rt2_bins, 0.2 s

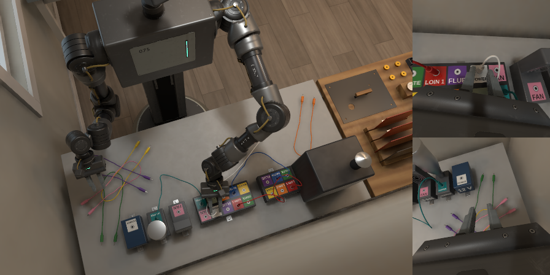R 410 -380 163, 65 0 -76, 0 -100 0, 26. L 624 32 71, 68 -17 -71, -24 -97 0, 26. Base. Camera 779 -93 1489, -31 12 -94, 32 95 2

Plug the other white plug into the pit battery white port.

0 128 128 128 128 128 128 195 128 128 128 128 128 128 195 128 128 128
